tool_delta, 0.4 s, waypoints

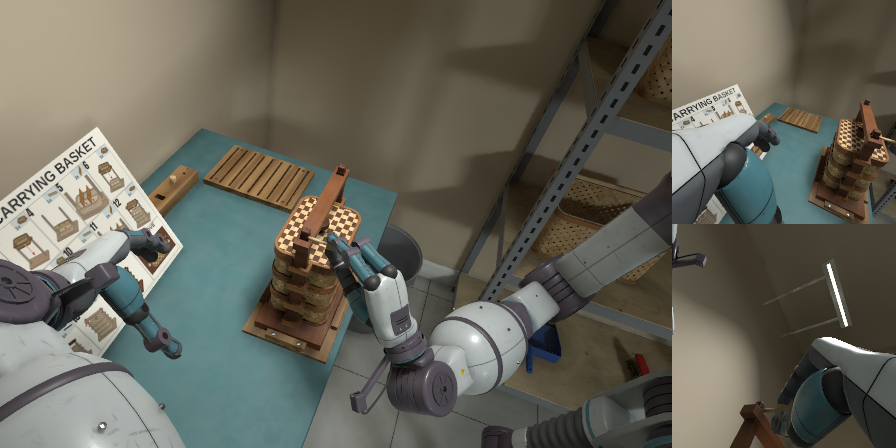R 79 522 485, -62 -8 78, 1 -100 -9, 2, tips 22 41 153, 24 72 156, 9 55 83. L -153 539 382, 55 81 21, 35 0 -93, 119, tips 21 26 145, 30 -142 146, 5 -143 148. Base. Camera 795, 10 69 71, 99 -15 0

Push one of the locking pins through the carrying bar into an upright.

R502500501502499500498t502505499i501495499m500500500 L500500500t501500500i500500500m500501500 B500500500
